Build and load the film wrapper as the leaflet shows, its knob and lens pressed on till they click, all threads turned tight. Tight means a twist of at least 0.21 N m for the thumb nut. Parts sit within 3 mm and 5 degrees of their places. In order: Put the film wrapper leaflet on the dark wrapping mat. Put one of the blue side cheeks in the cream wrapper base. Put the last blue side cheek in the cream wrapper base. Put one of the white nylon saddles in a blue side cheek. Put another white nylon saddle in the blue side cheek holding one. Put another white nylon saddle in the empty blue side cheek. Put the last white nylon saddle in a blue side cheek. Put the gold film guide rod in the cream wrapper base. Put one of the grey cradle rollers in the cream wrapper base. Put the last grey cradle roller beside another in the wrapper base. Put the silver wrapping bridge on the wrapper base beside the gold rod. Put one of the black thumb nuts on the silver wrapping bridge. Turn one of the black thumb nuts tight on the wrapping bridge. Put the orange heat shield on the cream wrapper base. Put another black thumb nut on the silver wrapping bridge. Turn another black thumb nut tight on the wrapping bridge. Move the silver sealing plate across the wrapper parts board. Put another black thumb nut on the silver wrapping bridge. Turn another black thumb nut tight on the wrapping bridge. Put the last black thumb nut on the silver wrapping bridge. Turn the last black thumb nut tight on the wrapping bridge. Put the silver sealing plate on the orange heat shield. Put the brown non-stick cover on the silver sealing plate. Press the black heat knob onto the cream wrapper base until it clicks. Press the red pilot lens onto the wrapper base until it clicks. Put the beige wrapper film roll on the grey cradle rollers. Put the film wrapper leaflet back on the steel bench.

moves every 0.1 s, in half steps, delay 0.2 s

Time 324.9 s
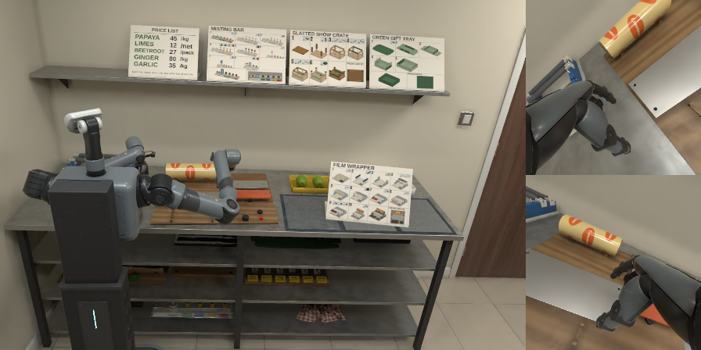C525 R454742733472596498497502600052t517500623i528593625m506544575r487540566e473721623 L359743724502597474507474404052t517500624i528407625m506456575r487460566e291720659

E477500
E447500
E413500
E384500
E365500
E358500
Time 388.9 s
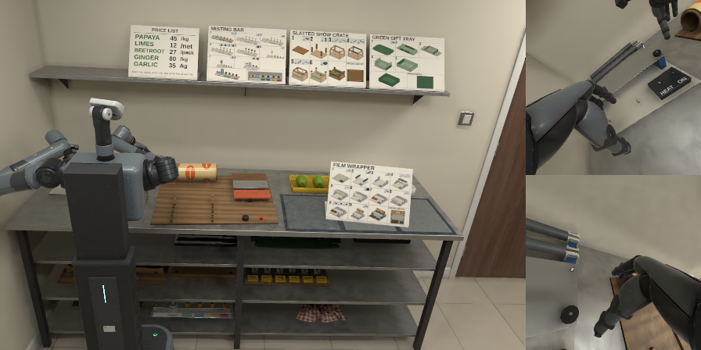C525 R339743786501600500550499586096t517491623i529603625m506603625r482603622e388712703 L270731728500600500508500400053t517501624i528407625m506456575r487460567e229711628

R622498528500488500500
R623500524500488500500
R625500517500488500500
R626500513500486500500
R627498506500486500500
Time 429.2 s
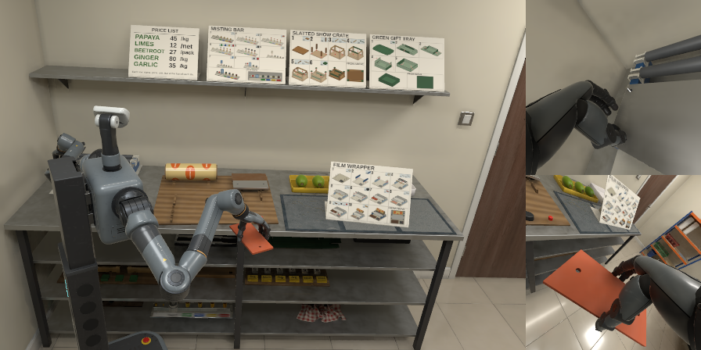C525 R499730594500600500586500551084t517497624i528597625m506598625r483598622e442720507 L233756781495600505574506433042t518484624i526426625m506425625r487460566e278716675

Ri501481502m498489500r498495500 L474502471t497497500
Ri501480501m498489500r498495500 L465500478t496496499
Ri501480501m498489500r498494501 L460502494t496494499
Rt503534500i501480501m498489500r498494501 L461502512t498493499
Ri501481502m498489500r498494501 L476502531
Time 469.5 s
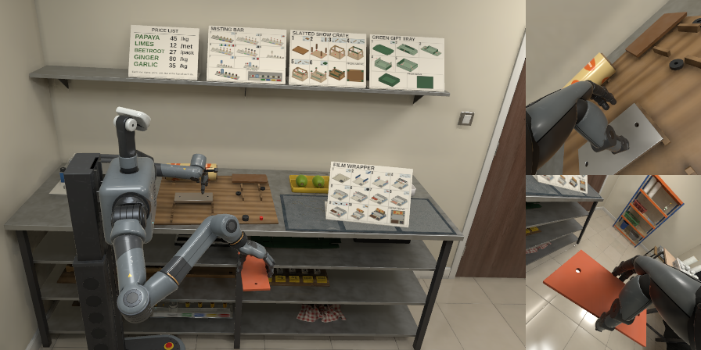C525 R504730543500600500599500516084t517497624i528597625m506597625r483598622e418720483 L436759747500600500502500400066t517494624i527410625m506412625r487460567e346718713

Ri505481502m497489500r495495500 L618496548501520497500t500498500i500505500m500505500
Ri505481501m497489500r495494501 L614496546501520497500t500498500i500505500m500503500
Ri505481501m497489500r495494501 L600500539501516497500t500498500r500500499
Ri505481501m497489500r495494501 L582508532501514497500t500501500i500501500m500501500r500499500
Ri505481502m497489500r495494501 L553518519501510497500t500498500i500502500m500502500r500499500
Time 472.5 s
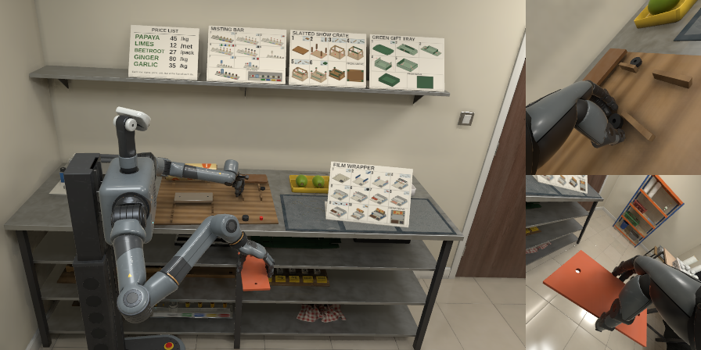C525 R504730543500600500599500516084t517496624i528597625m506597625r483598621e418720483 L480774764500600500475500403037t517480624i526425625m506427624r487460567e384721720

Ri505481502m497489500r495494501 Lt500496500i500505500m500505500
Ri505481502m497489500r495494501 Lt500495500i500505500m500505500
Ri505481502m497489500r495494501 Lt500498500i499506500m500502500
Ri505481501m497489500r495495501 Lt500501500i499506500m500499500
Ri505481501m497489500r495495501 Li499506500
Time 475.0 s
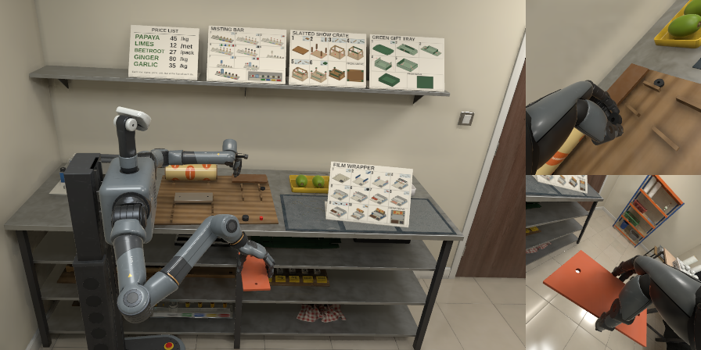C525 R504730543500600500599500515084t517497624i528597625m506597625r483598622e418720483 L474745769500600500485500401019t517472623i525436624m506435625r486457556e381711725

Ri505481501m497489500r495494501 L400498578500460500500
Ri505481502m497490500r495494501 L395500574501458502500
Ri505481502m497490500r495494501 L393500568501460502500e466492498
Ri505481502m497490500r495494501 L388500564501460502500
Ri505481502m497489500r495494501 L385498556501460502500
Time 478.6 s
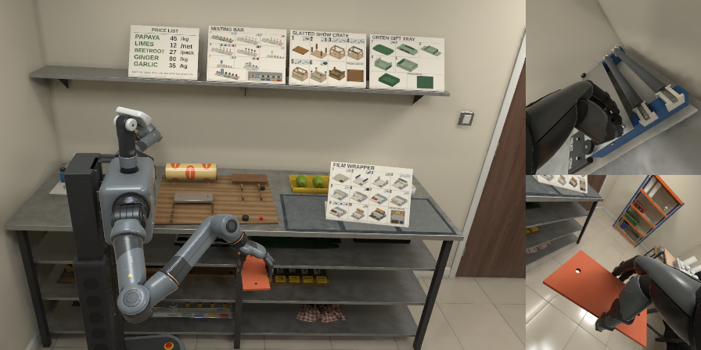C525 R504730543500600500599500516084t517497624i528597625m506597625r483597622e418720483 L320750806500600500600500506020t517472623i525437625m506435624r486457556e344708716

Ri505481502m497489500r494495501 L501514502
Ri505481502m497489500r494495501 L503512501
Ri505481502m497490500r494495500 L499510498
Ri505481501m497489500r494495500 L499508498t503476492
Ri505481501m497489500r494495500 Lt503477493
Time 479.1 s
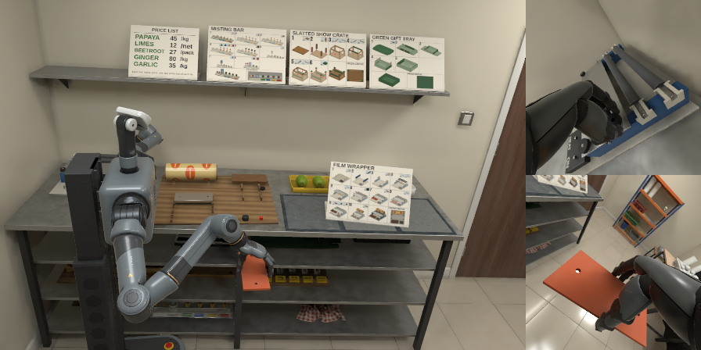C525 R504730543500600500599500516084t517497624i528597625m506597625r483598622e418720483 L320753806499600499600501507020t517472623i525437625m506435624r486457556e346709717

Ri505481501m497489500r494494501
Ri505481502m497490500r495494501
Ri505481502m497490500r495494501
Ri505481502m497490500r494494501 L500504500
Ri505481502m497489500r494494501 L500510500500502500500
Ri505481502m497489500r494494501 L500512500500522500500e467506482
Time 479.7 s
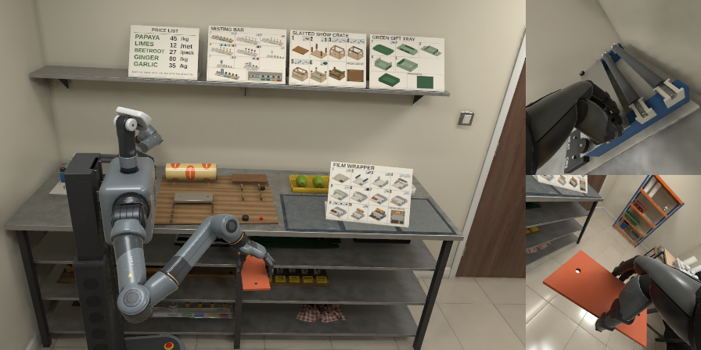C525 R504730543500600500599500516084t517497624i528597625m506597625r483597621e418720483 L320754806499600499600501507020t517472624i525437625m506436624r486457556e346709717

Ri505481502m497489500r494495501 L500506500500550500500
Ri505481502m497490500r494495501 L502500499499566498500t502476492m500513494
Ri505481502m497490500r494495501 L502502499499568498500t503473490i499513495m500515493
Ri505481501m496489500r494495501 L502502499500570500500t503470488i499515494m500516492
Ri505481501m496489500r494495501 L504502498500570500500t503468487i499516494m500517492
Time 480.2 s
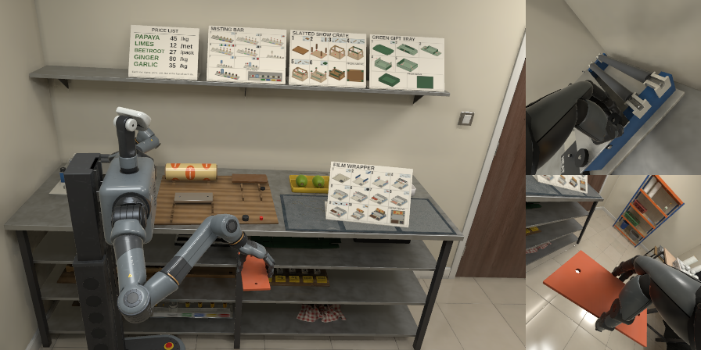C525 R504730543500600500599500516084t517497624i528597625m506597625r483598622e418720483 L320756806499600499597501476020t517472624i525436625m506435624r486457556e335712709

Ri505481501m496489500r494495501 L504500498499570498500e464514451
Ri505481502m496490500r494495500 L504500498499568498500e480528457
Ri505481502m496490500r494495500 L502500499500548500500e494530468
Ri505481502m496490500r494495500 L502500499502522499500
Ri505481502m496489500r494494501 L502500499
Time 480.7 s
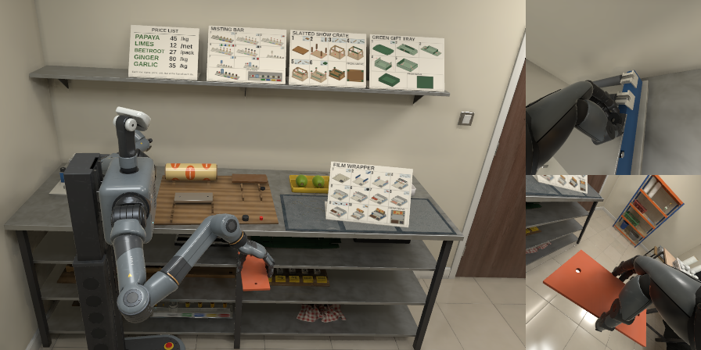C525 R503730543500600500599500516084t517496624i528597625m506597625r483598622e418720483 L320756805498600499563501423019t517471623i525436624m506435624r486457556e324715696

Ri505481502m496489500r494494501 L502500499500500500500
Ri505481502m496489500r494494501 Lt503472490i499514496m500516493
Ri505481502m496490500r494494501 Lt501487496i500506498m500508497
Ri505481502m496490500r494494501 Lt500501500i500499500m500500501
Ri505481501m496489500r494494501 Lm500499500
Ri505481501m496489500r494495501 Lt500502500i500499500m500499500
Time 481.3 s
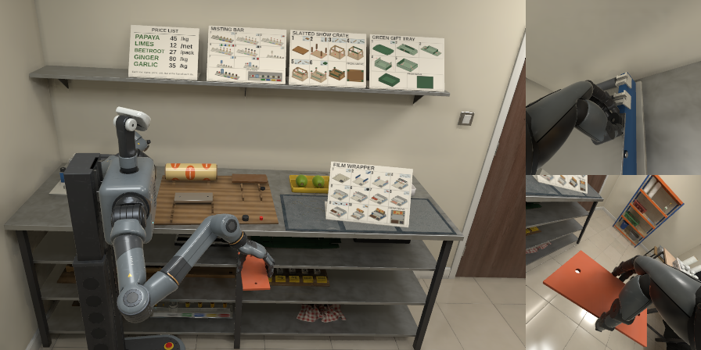C525 R504730543500600500599500516084t517497624i528597625m506597625r483597621e418720483 L320756805498600500555501417019t517471623i525436625m506435624r486457556e324717694

Ri505481501m496490500r494495501 Lt500502500i500499500m500498499
Ri505481502m496490500r494495501 Lt500504500i500497500m500497500
Ri505481502m496490500r494495501 Lt500508500i501491500m500491500r500502504
Ri505481502m496489500r494495501 Lt500506500i501492500r500503506
Ri505481502m496489500r494495501 Lm500496500r500502507
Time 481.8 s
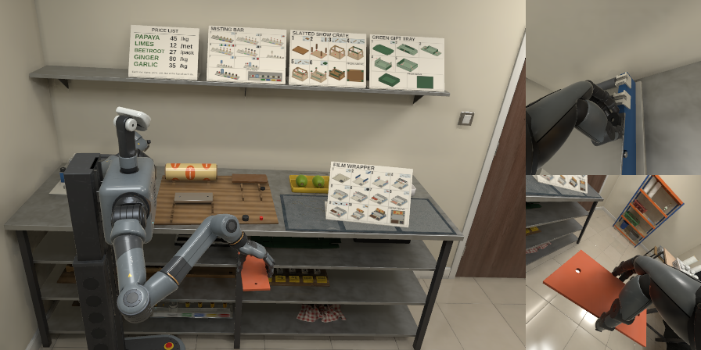C525 R504730543500600500599500516084t517496624i528597625m506597625r483598622e418720483 L320756805498600500556501417026t517475623i525433625m506431625r486457556e324717695

Ri505481502m496489500r494495500 Li500499500r500501506
Ri505481502m496489500r494495500 Lr500500504
Ri505481502m496490500r494495500 Lr500500503
Ri505481502m496490500r494494501
Ri505481502m496489500r494494501
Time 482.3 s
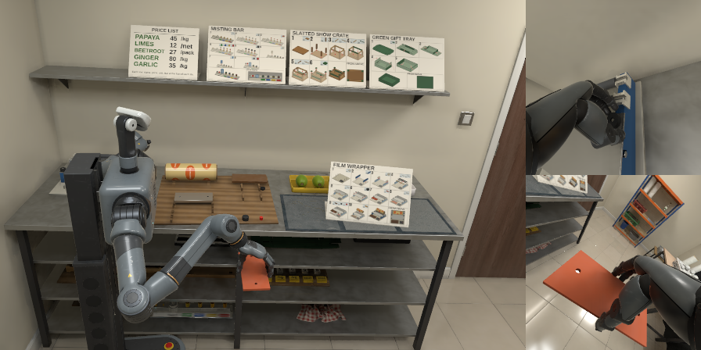C525 R504730543500600500599500515084t517497624i528597625m506597625r483598621e418720483 L321756805498600500556501417039t517481623i526426625m506425625r487460565e324717695

Ri505481501m496489500r494494501
Ri505481501m496489500r494494501
Ri505481501m496490500r494494501 L500500500500472500500
Ri505481502m496490500r494494501 L499500503500434500500
Ri505481502m496490500r494495501 L500500504500414500500
Ri505481502m496490500r494495501 L500500504500408500500
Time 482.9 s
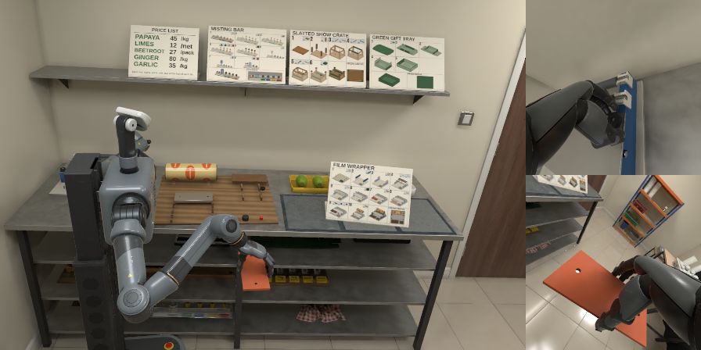C525 R504730543500600500599500516084t517496624i528597625m506597625r483597622e418720483 L320756805498600500562501422039t517481623i526426625m506425625r487460567e325718696

Ri505481502m496489500r494495501 L500500504500406500500
Ri505481502m496489500r494495501 L497498504501406502500
Ri505481502m496489500r494495501 L493494499500434504500
Ri505481502m496490500r494495500 L490494494500472509500
Ri505481502m496490500r494495500 L488496493502494508500
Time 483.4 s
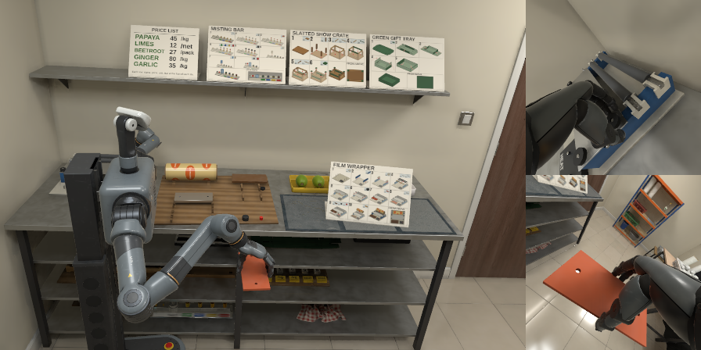C525 R504730543500600500599500516084t517497624i528597625m506597625r483598622e418720483 L320756806500600499600500494039t517481623i526426625m506425625r487460567e345715714

Ri505481502m496489500r494495500 L486496493501500506500
Ri505481501m496489500r494494501 L487498486500500504500e478504486
Ri505481501m496489500r494494501 L488502475
Ri505481501m496490500r494494501 L477500471
Ri505481502m496490500r494494501 L466500474t499496500
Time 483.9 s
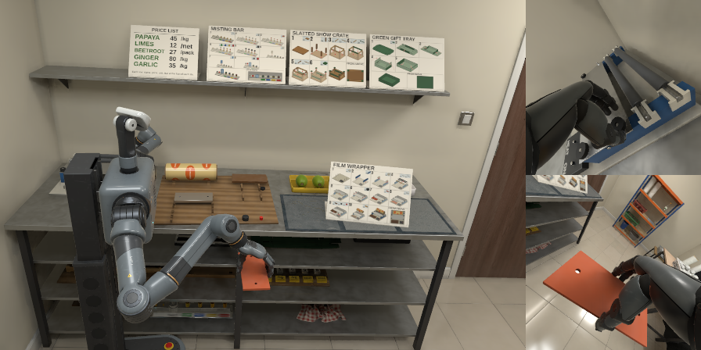C525 R504730543500600500599500515084t517497624i528597625m506597625r483598621e418720483 L317755805494600500600506506041t517483624i526426625m506425625r487460567e346714715

Ri505481502m496490500r494494501 L460500490t500494500
Ri505481502m496490500r494494501 L459502511t501492500
Ri505481502m496489500r494494501 L471502532t502492500
Ri505481502m496489500r494495501 L489502543t504493500
Ri505481502m496489500r494495501 L511500541
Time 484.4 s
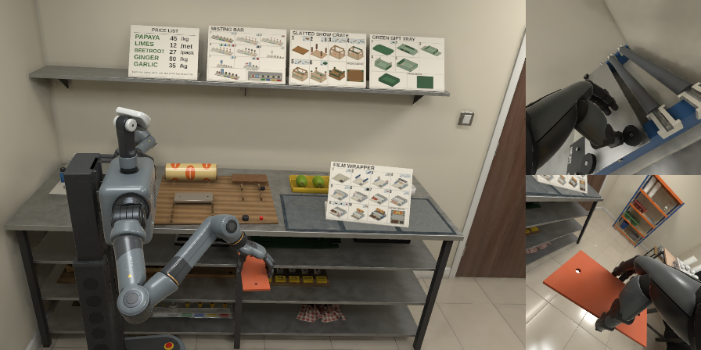C525 R504730542500600500599500516084t517497624i528597625m506597625r483597622e418720483 L309755801494600499600506506041t514483624i526426625m506425625r487460567e341715712

Ri505481502m496490500r494495501 L523498531t502500500
R501500497i505481502m496490500r494495501 L534498517t501503500
Ri505481502m496489500r494495501 L538498502t500505500
Ri505481501m496489500r494495501 L535502486t498508500
Ri505481501m496489500r494495500 L525502473t496509501
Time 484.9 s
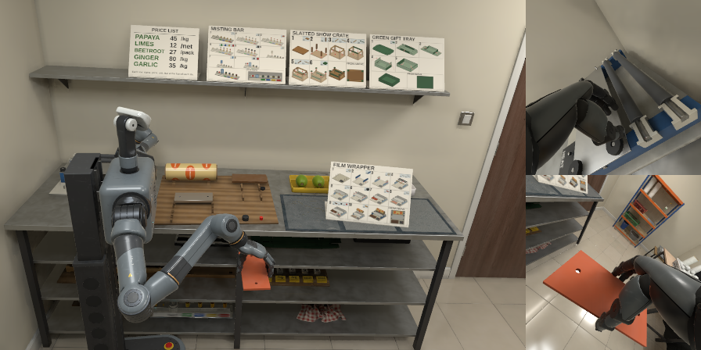C525 R504730543500600500599500516084t517497624i528597625m506597625r483598622e418720483 L312755809494600499600506506031t519474623i526426625m506425625r487460567e354708721

Ri505481502m496489500r494495500 L510500464t494509501
R499500498i505481502m496490500r494495500 L492500460t494505500
Ri505481502m496490500r494494501 L477500465t495502500
Ri505481502m496489500r494494501 L467500476t497499499
Ri505481502m496489500r494494501 L462500494t499497500
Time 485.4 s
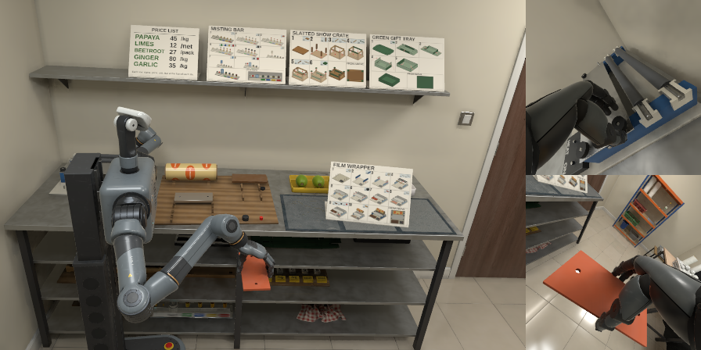C525 R504730543500600500599500515084t517497624i528597625m506597625r483598621e418720483 L317755803494600500600506506043t517485624i526426625m506425625r487460567e345715714

Ri505481502m496489500r494494501 L463502511t500496500
Ri505481502m496489500r494494501 L474500530t502495500
Ri505481501m496489500r494494501 L490502540t505494500
Ri505481501m496490500r494494501 L509502542t506496500
Ri505481502m496490500r494495501 L526502536t506500500
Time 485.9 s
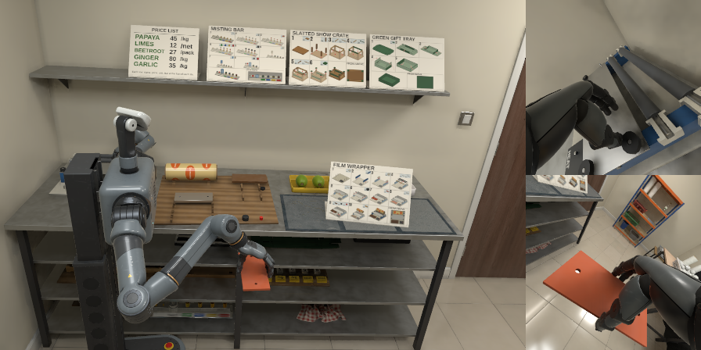C525 R504730543500600500599500516084t517497624i528597625m506597625r483598622e418720483 L308755802494600499600506506041t511483623i526426625m506425625r487460567e344713714

Ri505481502m496490500r494495501 L539500522t505503501
R502500499i505481502m496489500r494495501 L543500502t503506501
Ri505481502m496489500r494495501 L534502484t501507501
Ri505481502m496489500r494495501 L522500472t498508501e457530469
Ri505481502m496489500r494495500 L508500465t496507501e453526467
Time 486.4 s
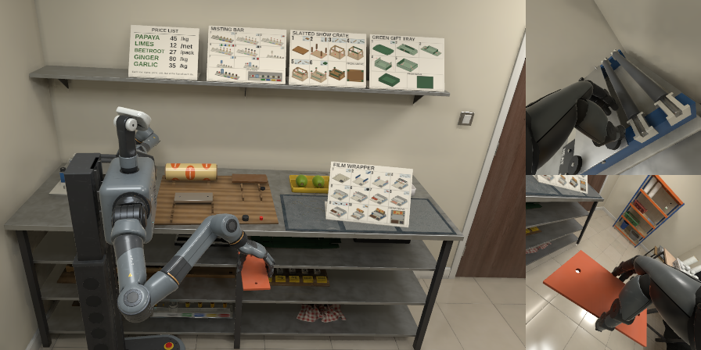C525 R504730543500600500599500516084t517497624i528597625m506597625r483598622e418720483 L314755809494600499600506506034t521476623i526426625m506425625r487460567e354709720

R500498500i505481502m496489500r494495500 L494502463t495504500
Ri505481502m496489500r494495500 L480500467t495501500
Ri505481501m496489500r494494501 L468500475t495498499
Ri505481501m496489500r494494501 L458502491t496495499
R498498501i505481501m496490500r494494501 L456502510t498492499
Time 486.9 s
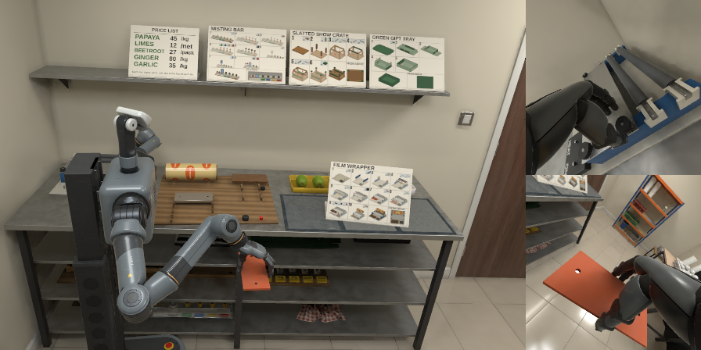C525 R504730543500600500599500515084t517497624i528597625m506597625r483598621e418720483 L316755802494600500600506506046t518488624i526426625m506425625r487460567e343716712

Ri505481502m496490500r494494501 L472502529t501491500
Ri505481502m496490500r494494501 L491502542t504492500
R501500502i505481502m496489500r494494501 L511500541t505495500
Ri505481502m496489500r494494501 L527500534t505499500
R501500497i505481502m496489500r494494501 L537498518t503502501
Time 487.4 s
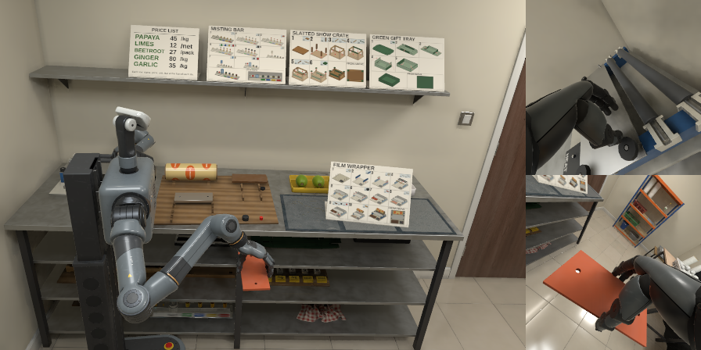C525 R503730543500600500599500516084t517497624i528597625m506597625r483598622e418720483 L307756805494600499600506506037t513479623i526426625m506425625r487460567e346711716

Ri505481502m496490500r494495501 L541498503t501505501
Ri505481502m496490500r494495501 L535502486t499506501
Ri505481502m496489500r494495501 L525502473t497508501
Ri505481502m496489500r494495501 L509502463t495508501
R500500500i505481502m496489500r494495501 L492500460t495505500
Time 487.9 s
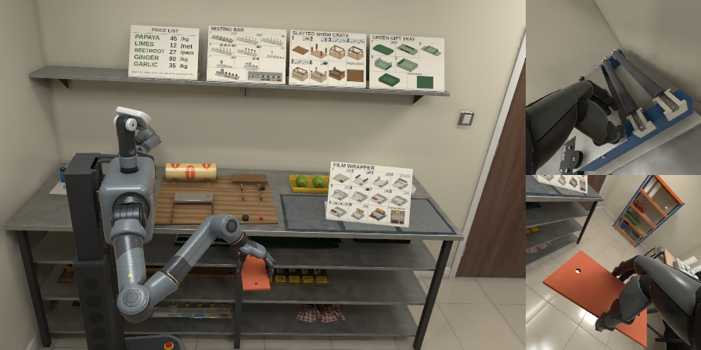C525 R504730543500600500599500516084t517497624i528597625m506597625r483598622e418720483 L316755809494600500600506506033t521475623i526426625m506425625r487460567e352710719

Ri505481502m496489500r494495501 L477500465t495502500
Ri505481501m496489500r494495500 L467500476
Rt503533501i505481501m496489500r494495500 L462502494t498497500
Ri505481501m496489500r494495500 L459502513t500495499
Ri505481502m496490500r494494501 L474500530t502495499
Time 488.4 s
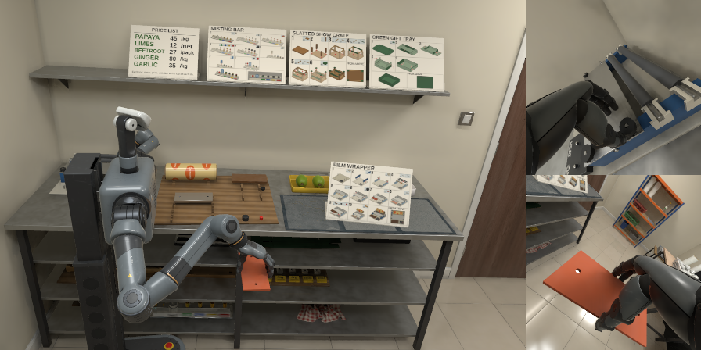C525 R504731543500600500599500515084t517497624i528597625m506597625r483598622e418720483 L314755800494600500600506506045t515487624i526426625m506425625r487460567e342717711

Ri505481502m496490500r494494501 L490502540t504494499
R501498502t502533501i505481502m496490500r494494501 L511502541t505497500
Ri505481502m496490500r494495501 L527500534t505500501
Ri505481502m496490500r494495501 L538500520t504502501
R499500498t501533501i505481502m496490500r494495501 L541500503t502505501
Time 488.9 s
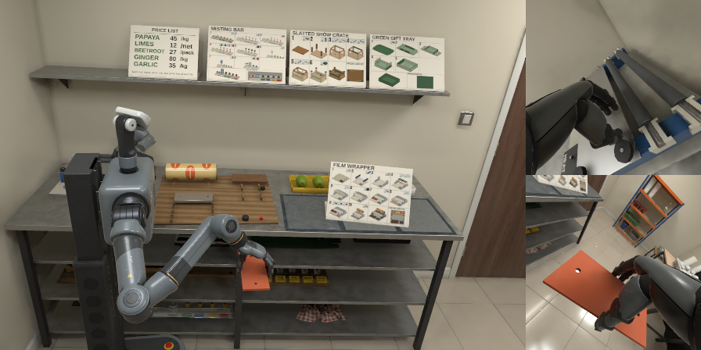C525 R504730543500600500599500516084t518496624i528597625m506597625r483597622e418720483 L308756807494600499600506506035t515477622i526426625m506425625r487460567e350710719

Ri505481501m496490499r494495501 L535502486t500508501
Ri505481501m496490499r494495500 L525502473t497509501
Ri505481501m496490499r494495500 L510502464t496508501e451530466
R502498499i505482501m496490500r494495500 L493500461t495504500
Ri505482501m496490500r494494501 L479500466t495501500
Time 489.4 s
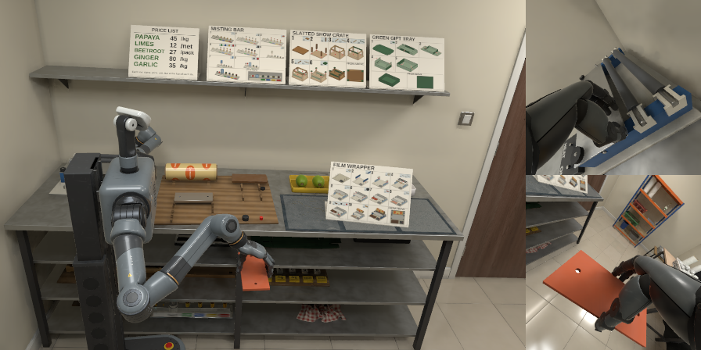C525 R503730543500600500599500515084t517496624i528597625m506597625r483597622e418720483 L317756807494600500600506506038t521480624i526426625m506425625r487460567e350713717

Ri505482501m496490500r494494501 L469500477t497498500
R499500503i505482502m496490501r494494501 L461502492t498495500
Ri505482502m496490501r494494501 L459502511t500495500
Ri505482502m496490500r494494501 L472502529t502493500
R497498499t501533501i505481502m496490500r494494501 L491502542t504493500
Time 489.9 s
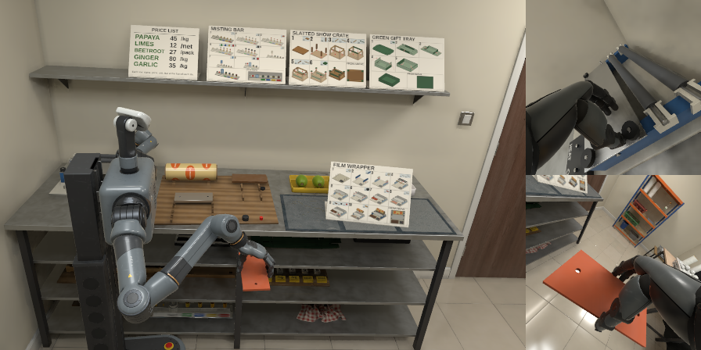C525 R504730543500600500599500515084t517496624i528597625m506597625r483597621e418720483 L312756800494600499600506506046t514488624i526426625m506425625r487460567e341716711

Ri505481502m496489500r494494501 L501500535t506495500
Ri505481502m496490500r494495501
Ri505481502m496490500r494495501 Lt503500500
Ri505481502m496490500r494495501 L502498499
Ri505481502m496490500r494495501 L499500498t501502500
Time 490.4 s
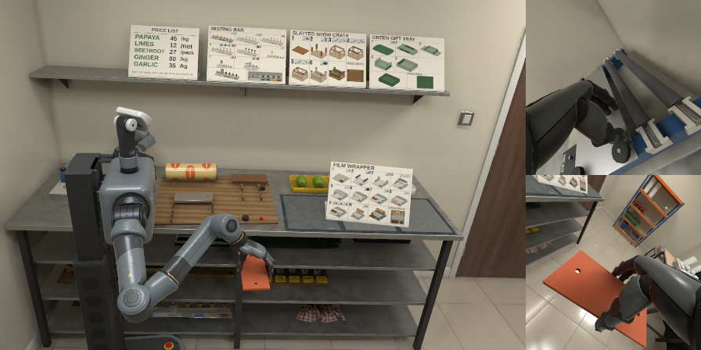C525 R504730543500600500599500516084t517496624i528597625m506597625r483597622e418721483 L308756807494600499600506506036t517478624i526426625m506425625r487460567e349710718

Ri505481501m496490499r494495501 Lt499503500
Ri505481501m496490499r494495500 L511502508
Ri505481502m496490500r494495500 L525500519t498503500
Ri505482501m496490500r494495500 L534500515t498504500
Ri505482501m496490500r494494501 L538500502t498505500
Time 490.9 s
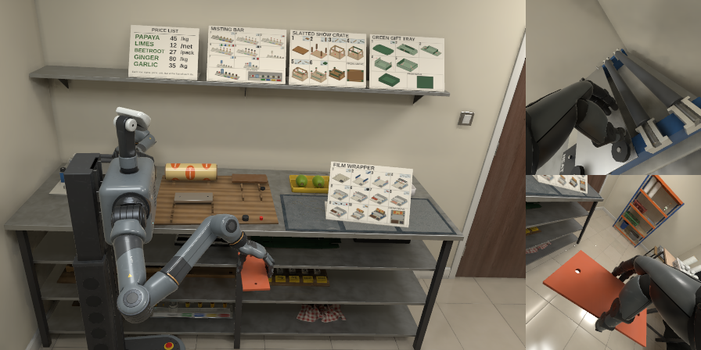C525 R503730543500600500599500516084t516496624i528597625m506597625r483597622e418721483 L308756807494600499600506506036t518478623i526426625m506425625r487460567e350709719

R502500499i505481501m496490500r494494501 L535502486t497509501
Ri505481502m496490500r494494501 L529500473t495514502
Ri505482502m496490500r494494501 L518502463t491519503
R504502494i505482502m496490500r494494501 L508502456t489524503
Ri505481501m496490500r494494501 L496500453t483528503
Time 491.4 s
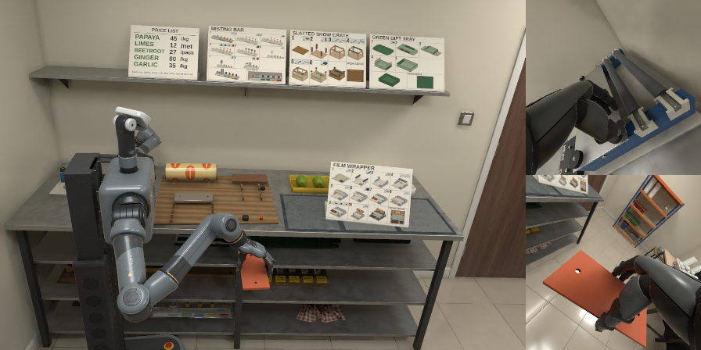C525 R503730544500600500599500516084t516496624i528597625m506597625r483597621e418720483 L315756808493600500600507507025t527467621i526426625m506425625r487460567e350712717

Ri505481501m496490500r494494501 L481502454t477531502
Ri505481501m496490500r494494501 L471502467t471531501
R504504489i505482502m496490500r494495501 L466506480t466528500
Ri505482502m496490500r494495501 L515492491503502501500t464521498m500501500
Ri505481502m496490500r494495501 L530492488503502501500
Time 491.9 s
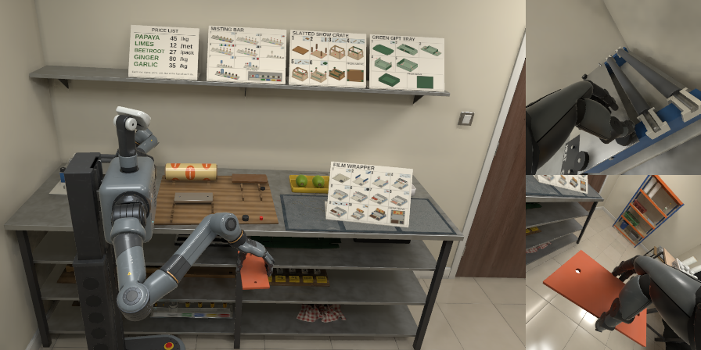C525 R503730544500600499599500515084t516496624i528597625m506597625r483597622e418720483 L312755804494600502599506508038t538480623i526426625m506425625r487460567e344715713

Ri505481501m496489500r494495501 L519498484t469516498
Ri505481501m496489500r494495501 Lt482503497
Ri505481501m496489500r493495501 Lt506487502
Ri505481502m496490500r493495500 Lt513482502
Ri505481502m496490500r493495500 L504504505t514484502
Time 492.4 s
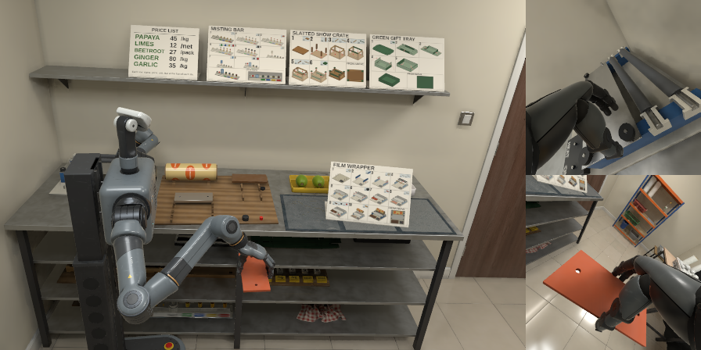C525 R504731542500600500599500515084t516496624i528597625m506597625r483598622e418721483 L314754802493600503599506508057t503500622i526426625m506426625r487460567e344716713

R502500499i505481502m496489500r493495500 L516502506t510488501
Ri505481501m496489500r494494501 L522504509t510488500
Ri505481501m496489500r494494501 L523508516t510490500
R497496504i505481501m496489500r494494501 L520510515t507493499
Ri505481502m496490500r494494501 L516508510
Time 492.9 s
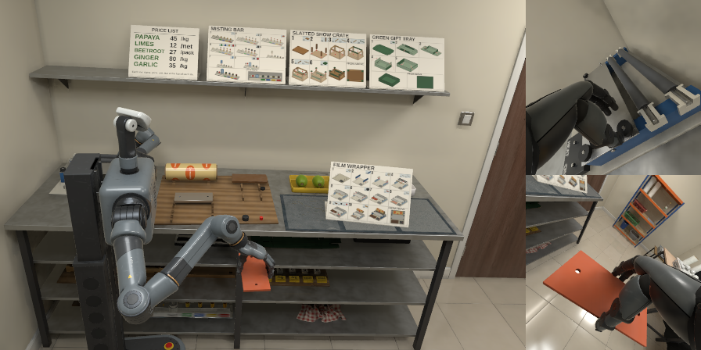C525 R504731542500600500599500515084t516496624i528597625m506597625r483598621e418720483 L316754803494600503600506507040t514482624i526426625m506426625r487460567e345716713

Ri505482502m496490500r494494501 L509506505t505497500
Ri505481502m496490500r494494501 Lt501500500
Ri505481501m496489500r494495501 Lt497503501
Ri505481501m496489500r494495501 Lt496504501
Ri505481501m496490500r493495501
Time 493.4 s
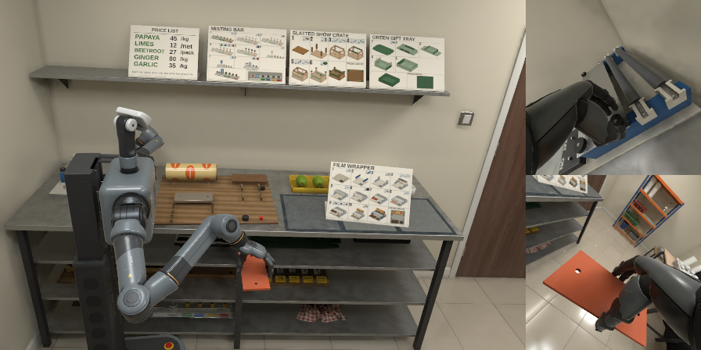C525 R504730543500600500599500516084t516496624i528597625m506597625r483597622e418721483 L320756805493600503599506508034t521476623i526426625m506426625r487460567e348716715

Ri505481502m496490500r493495501 Lt498502500
Ri505481502m496490500r493495501
Ri505481502m496490500r493495501 L500490500m500499500
Ri505481501m496489500r493495500 L500478500t500501500
Ri505481501m496489500r493495500 L498478501498500496500
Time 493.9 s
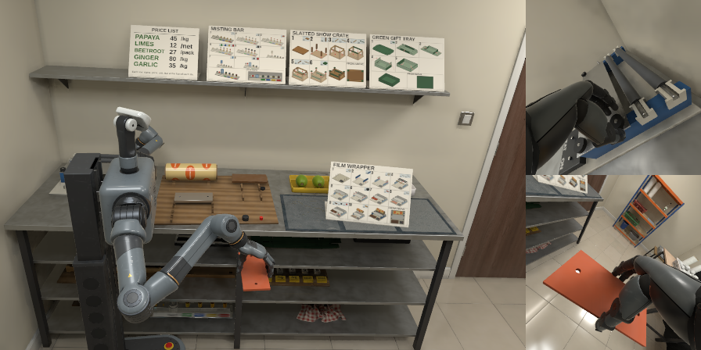C525 R504730543500600500599500516084t516496624i528597625m506597625r483598622e418720483 L320755805494600503599506508038t517480624i526426625m506426625r487460567e348716715

Ri505481501m496489500r493495500 L495490503496500491500
Ri505481502m496490500r494494501 L495498503495500489500
Ri505481502m496490500r494494501 L496500502496500491500
Ri505481502m496490500r494494501
Ri505481501m496489500r493494501 L498500501499500498500
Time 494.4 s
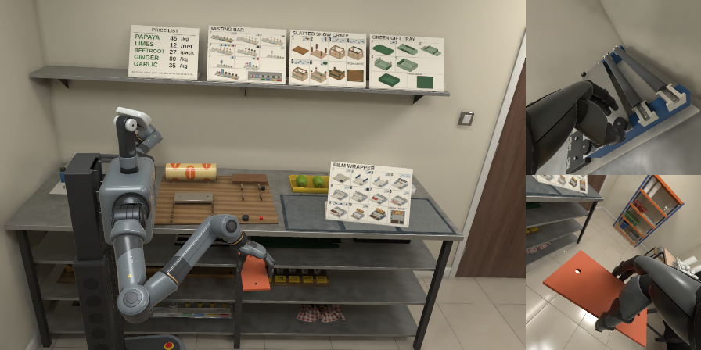C525 R504730543500600500599500516084t516496624i528597625m506597625r483598621e418720483 L319752806500600500600500508039t517481624i526426625m506425625r487460567e348713717

Ri505481501m496489500r493494501
Ri505481501m496490500r493494501
Ri505481502m496490500r493494501 L500500500
Ri505481502m496490500r493494501
Ri505481502m496490500r493495501
Ri505481501m496490500r493495501
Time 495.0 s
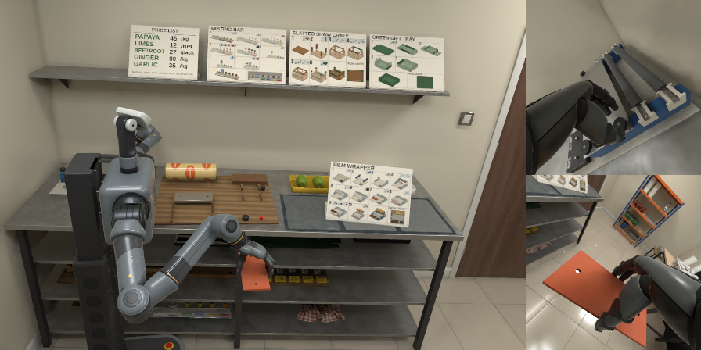C525 R504730543500600500599500516084t516496624i528597625m506597625r483597622e418720483 L319752806501600499600499508039t517481624i526426625m506425625r487460567e349712717

Ri505481501m496490500r493495501
Ri505481501m496490500r493495501 L500508500
Rt502532501i505481502m496490500r493495501 L502518499
Ri505481502m496490500r493495500 L501522497
Ri505481502m496490500r493495500 L502522499503500501500
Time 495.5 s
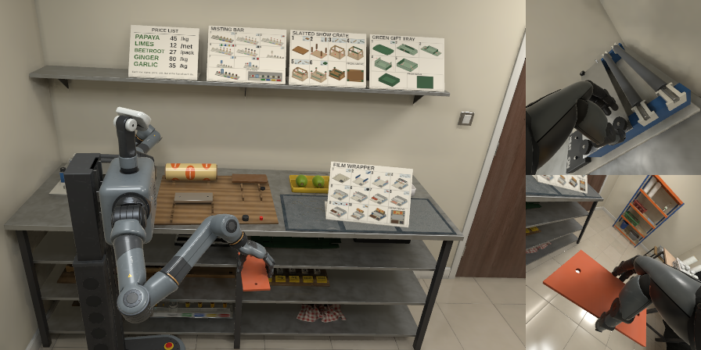C525 R504730543500600500599500516084t516496624i528597625m506597625r483598622e418720483 L319753806501600499600499508039t517481624i526426625m506425625r487460567e349712717

Ri505481501m496490500r493495500 L502514499
Ri505481501m496490500r493494501 L501506497500500500500
Ri505481501m496490500r493494501
Ri505481502m496490500r493494501
Ri505481502m496490500r493494501 Lt500498500i500502500m500502500
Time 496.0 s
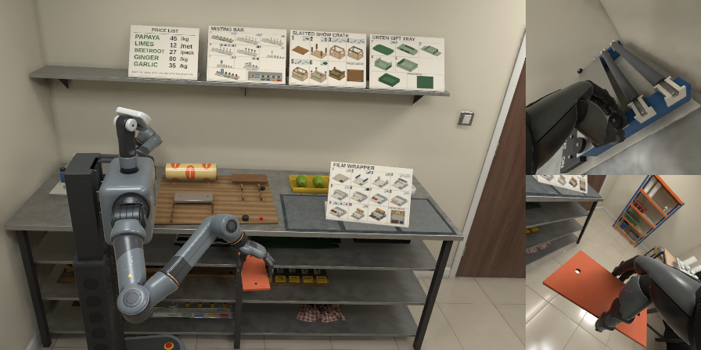C525 R504730543500600500599500516084t516496624i528597625m506597625r483597621e418720483 L319757805501600500600499508039t517481624i526426625m506425625r487460567e349715716

Ri505481502m496490500r493494501 Lt500494500i499505500m500505500
Ri505481501m496490500r493494501 Li499505500m500505500
Ri505481501m496490500r493494501 Lt500495500i499506500m500506500
Ri505481501m496490500r493494501 Lt500500499i499506500m500506500
Rt503532501i505481502m496490500r493495501 Li499506500m500506500
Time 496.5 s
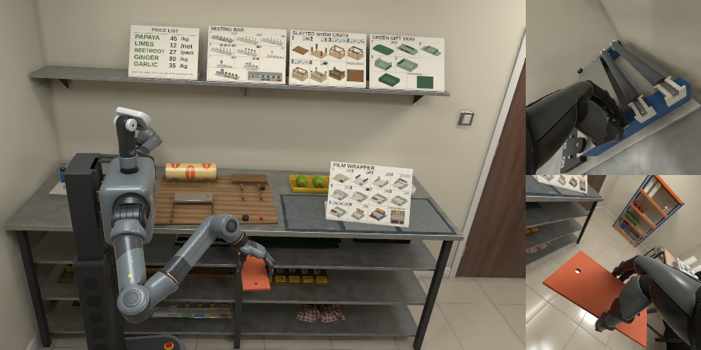C525 R504730543500600500599500516084t516496624i528597625m506597625r483597622e418720483 L319757805501600500600499508030t517477624i526430625m506430625r487460567e349715716

Ri505481502m496490500r493495501 Li499506500m500506500
Ri505481502m496490500r493495501 Li500501500m500506500
Ri505481501m496490500r493495500 Li500503499m500501499
R500500500i505481501m496490500r493495500 Lt501487498i499507498m500505498r500500499
Ri505481501m496490500r493495500 Lt502478494i499512496m500509495r500500497
